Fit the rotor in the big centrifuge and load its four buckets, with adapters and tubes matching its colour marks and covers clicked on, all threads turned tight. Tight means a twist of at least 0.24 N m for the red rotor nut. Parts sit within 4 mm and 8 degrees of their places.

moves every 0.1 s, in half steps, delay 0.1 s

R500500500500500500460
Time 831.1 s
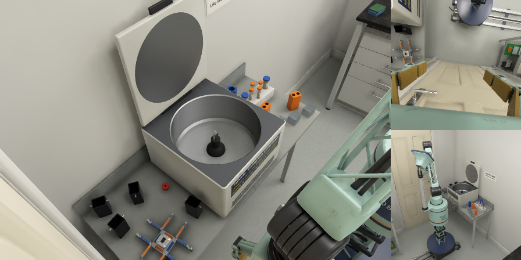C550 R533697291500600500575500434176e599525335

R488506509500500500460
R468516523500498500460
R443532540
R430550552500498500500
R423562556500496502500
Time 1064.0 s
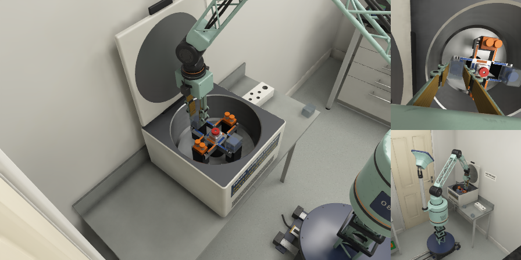C550 R487734461500600500574500433043e556559431

hold
R500510500
R500518502
R500526502
R500534500
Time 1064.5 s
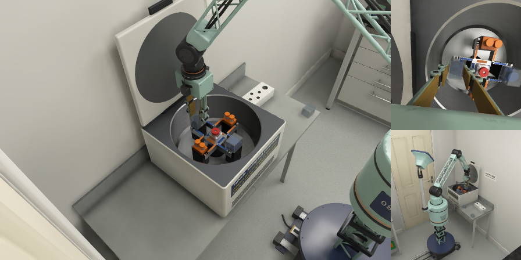C550 R487734461500600500574500433043e556559431

hold
hold
R500522502
R500512502
R500504500
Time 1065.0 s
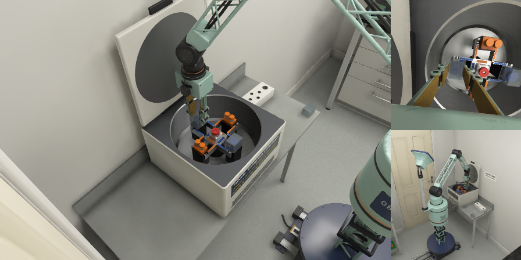C550 R487734461500600500574499433043e556559431

R500496500
R500490500
R498486501
R498488501
hold
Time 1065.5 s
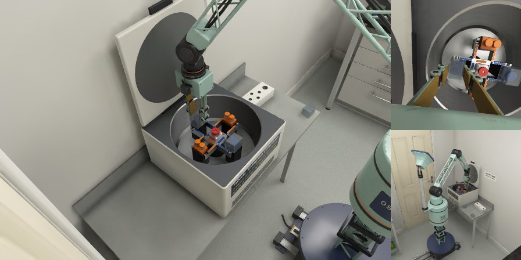C550 R487733461501600499574499433043e556558431

hold
R500504500
R500508500
R500512502
R498510501
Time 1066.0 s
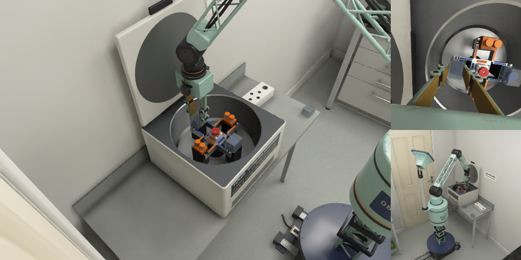C550 R487734461500600500574500433043e556559431

hold
hold
R500506500501500502514
hold
hold
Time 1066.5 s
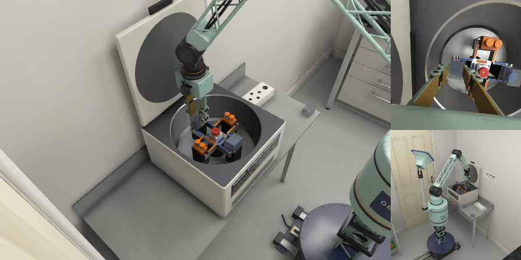C550 R487734462500600500574500433048e556559431

hold
hold
hold
R500472500
R506444501
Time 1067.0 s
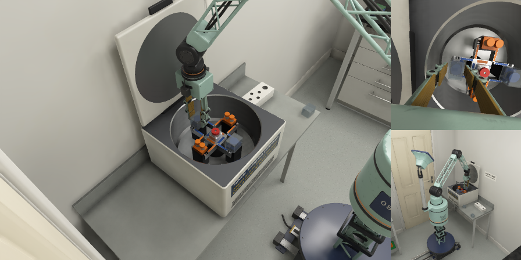C550 R487734462500600500574500433058e556558431

R532432514
R563446527
R590466537
R605478541500502498505
R609488544
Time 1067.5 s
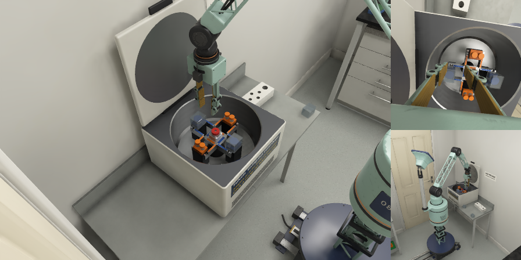C550 R503721468499600500574501433058e571546433

R609492544499504498500
R611496544
R610498546501502496500
R611502544501502494500
R609506544
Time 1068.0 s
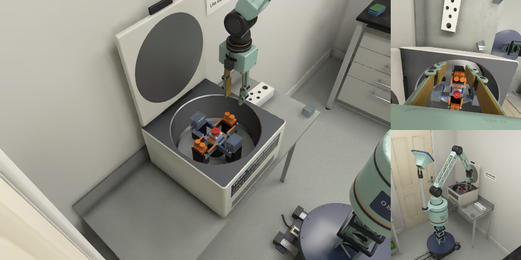C550 R532720480498600500573501431063e587538441

R609516544501504496500
R605526543
R605536541501504496500
R604544539
R602548536501502496500
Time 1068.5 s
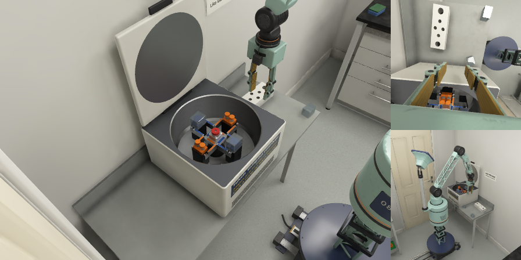C550 R556726490498600500571501429063e596536450

R600550536501502496500
R600552536501504496500
R602552536
R600550536
R601552534501502496500
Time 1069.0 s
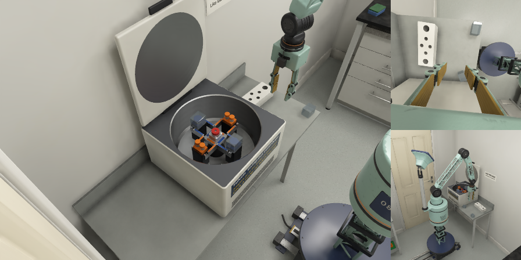C550 R583738499498600499569501428063e605542467

R600554536
R601554534503504497500
R599556535
R597558533
R591560532
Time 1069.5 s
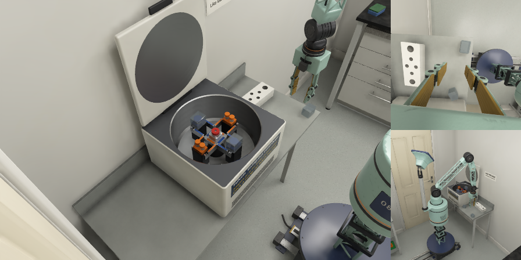C550 R608752508499600500568501427063e618551485

R584558528
R561550520500500498500
R538540515
R517524508
hold
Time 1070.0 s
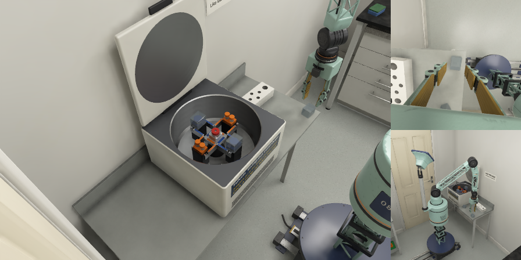C550 R625765513500600500567500426063e628563502

hold
hold
R499528504
R499554504
R499568504
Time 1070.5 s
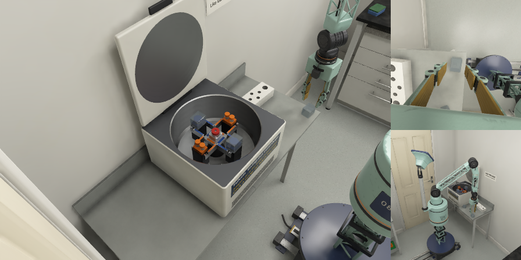C550 R625769514500600500567500426063e628565503

R500560500
R500552500
R500544500
R500524500
hold
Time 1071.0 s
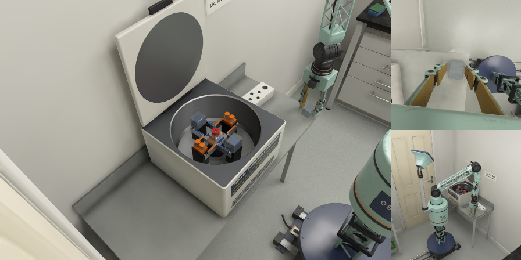C550 R625783514500600500568500426063e625580513

hold
R500500498500500500460
R500500498500500500460
R500500500500500500460
hold
R500500500500500500460
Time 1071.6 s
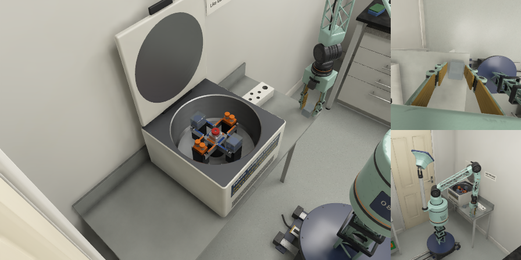C550 R625783514500600500568500426052e625580513

R500500500500500500490
R500500500500500500490
R500500500500500500490
hold
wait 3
R498478500500502500500
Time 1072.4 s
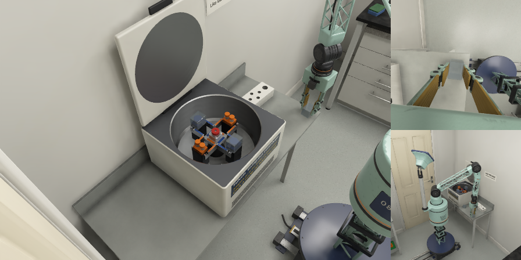C550 R625783514500600500568500426043e625580513

R492456498500506500500
R474436490500514500500
R451430482500522500500
R434426474498528500500
R431426470498530500500
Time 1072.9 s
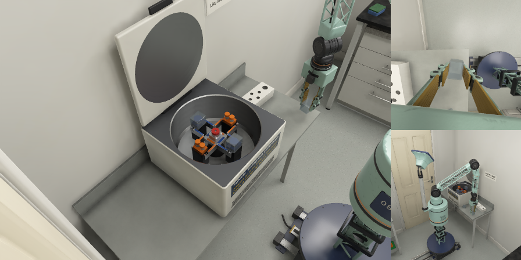C550 R618770511500600501558501419043e620565500

R429426469498532500500
R425424470498532500500
R423424468498534500500
R424428466498536500500
R424428464498536501500
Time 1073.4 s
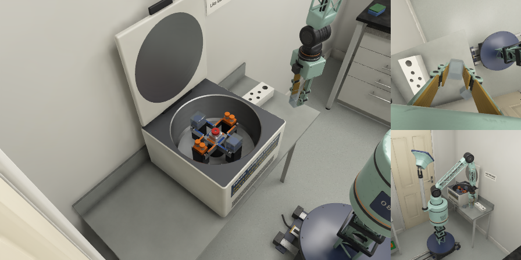C550 R599750503501600501531501405043e610549479

R422428463498536501500
R420430463498538501500
R420434463498538501500
R418436462498538501500
R417438460498536501500
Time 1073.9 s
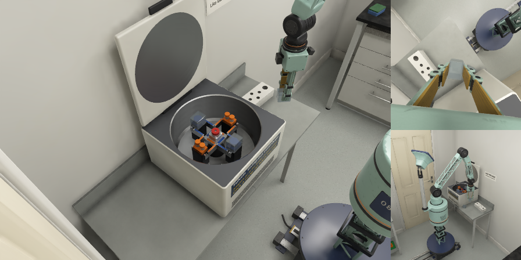C550 R579732493501600501497501400043e604536457

R413442457500536502500
R413448457499536504500
R412454457497536503500
R408460456497536503500
R404470453498536501500
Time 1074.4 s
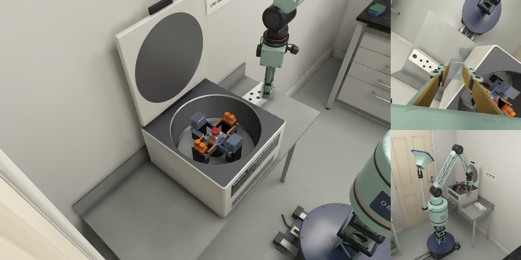C550 R556718482501600501465501406043e599531441

R403478451498534501500
R401490450497532503500
R400502452499530504500
R408518454499526504500
R417530458499520504500
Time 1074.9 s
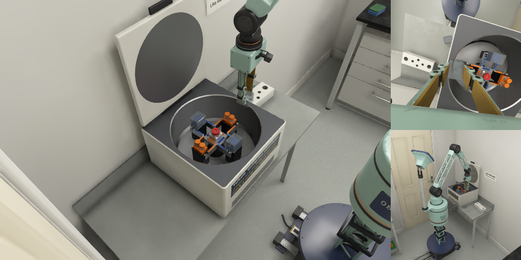C550 R531714469502600501439502421043e586534431

R441536472497512503500
R465536484
R485526494
hold
hold
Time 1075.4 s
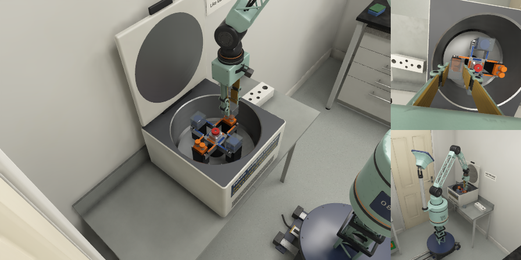C550 R520722463501600500433501425043e578540431

hold
R502506500
R502512500
R502520500
R502524500
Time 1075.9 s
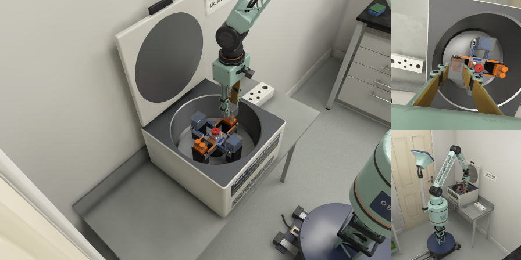C550 R520723463500600500433500425043e577541432

R500526500
R500526500
R500528500
R500528500501500502500
R500528502
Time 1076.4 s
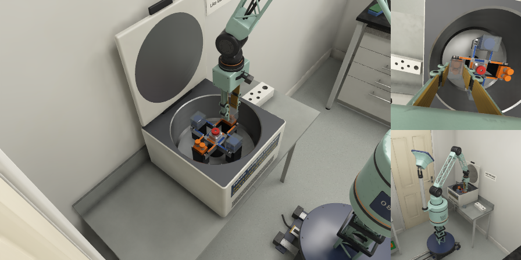C550 R520729463501600500434500425043e573544434

R500524500
R500516500
hold
hold
hold
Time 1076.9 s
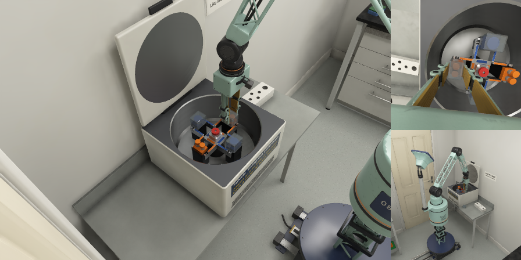C550 R520734463500600500434500425043e571546435

hold
R500510500
R500518500
R500526500
R498532500
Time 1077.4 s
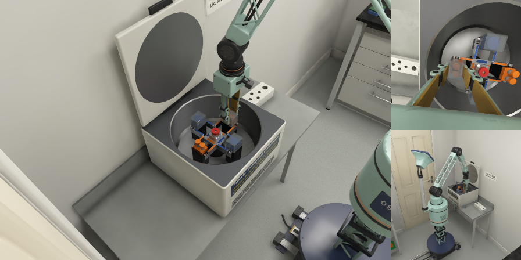C550 R520734463500600500433500425043e571547435

R500532500
R500530500
R500520500
R500510500
R500502500
